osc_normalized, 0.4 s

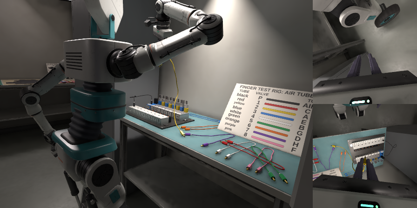R 351 -110 1223, 28 26 -92, 30 89 34, 12. L 63 372 513, 49 -19 -85, -77 36 -52, 30. Base. Camera -382 -810 1207, 70 68 -21, 71 -71 5

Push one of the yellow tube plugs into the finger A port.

[0.096, 0.054, -0.038, -0.040, -0.016, 0.056, 1.00, 0.000, 0.000, 0.000, 0.000, 0.000, 0.000, 0.54, 0.000, 0.000, 0.000]
